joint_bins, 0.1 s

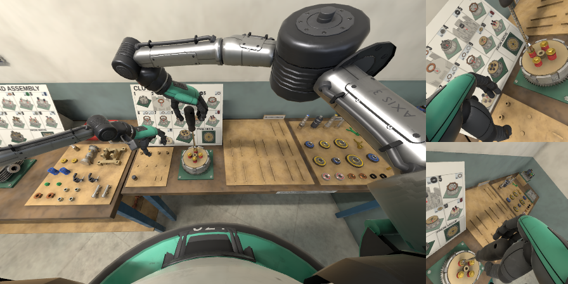R joints 101 -8 -102 68 84 -114 145, 453 56 276, -1 -1 -100, 28 -96 1, 43, tips 15 18 124, 21 76 126, 4 76 126, -12 77 122, -28 79 109. L joints 62 70 -85 111 68 -38 10, 446 217 113, -2 -1 -100, -80 60 1, 60, tips 15 -9 124, 23 -84 126, 6 -84 125, -10 -41 66, -21 -39 59. Torso joints 411. Base. Head -3 51. Camera 80 -2 595, 62 -3 -78, -5 -100 0

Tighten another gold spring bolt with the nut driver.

131 142 128 153 114 147 98 123 128 128 128 128 128 128 128 128 128 128 128 128 128 128 128 128 128 128 128 129 128 127 160 128 128 128 128 128 128 128 128 128 128 128 128 128 128 128 128 128 128 128 128 128
